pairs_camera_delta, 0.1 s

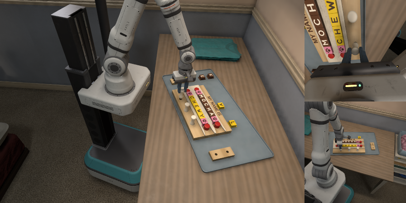R 162 -62 1087, 0 70 71, -97 16 -17, 24. Base. Camera 826, 1 -70 -71

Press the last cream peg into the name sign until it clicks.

position x=+0 y=+6 z=+6 grip=-11 | base forward=+0 left=+0 turn_left=+0.0
